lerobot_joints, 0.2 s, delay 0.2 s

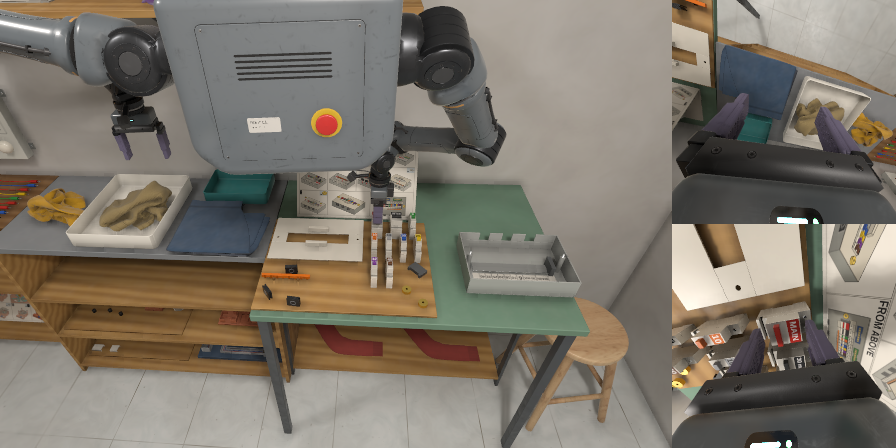R joints 26 33 -57 82 -68 -46 -150, 381 -204 86, 0 0 -100, 99 -11 0, 58. L joints -13 103 -5 128 -68 -1 129, 310 436 378, 0 0 -100, 0 100 0, 94. Torso joints 743. Base. Camera -668 -65 926, 77 0 -64, -2 -100 -3
{"right_j1.pos": 26.3, "right_j2.pos": 33.4, "right_j3.pos": -56.7, "right_j4.pos": 82.5, "right_j5.pos": -67.6, "right_j6.pos": -46.0, "right_j7.pos": -150.2, "right_grip.pos": 62, "left_j1.pos": -12.6, "left_j2.pos": 102.7, "left_j3.pos": -4.9, "left_j4.pos": 127.8, "left_j5.pos": -68.5, "left_j6.pos": -0.8, "left_j7.pos": 128.6, "left_grip.pos": 100, "t1.pos": 742.8, "forward.pos": 0.0, "left.pos": 0.0, "turn_left.pos": 0.0}

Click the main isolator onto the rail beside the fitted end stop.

{"right_j1.pos": 26.0, "right_j2.pos": 32.6, "right_j3.pos": -58.3, "right_j4.pos": 79.4, "right_j5.pos": -63.0, "right_j6.pos": -45.3, "right_j7.pos": -153.9, "right_grip.pos": 62, "left_j1.pos": -12.5, "left_j2.pos": 102.7, "left_j3.pos": -4.9, "left_j4.pos": 127.8, "left_j5.pos": -68.4, "left_j6.pos": -0.8, "left_j7.pos": 128.6, "left_grip.pos": 100, "t1.pos": 742.8, "forward.pos": 0.0, "left.pos": 0.0, "turn_left.pos": 0.0}
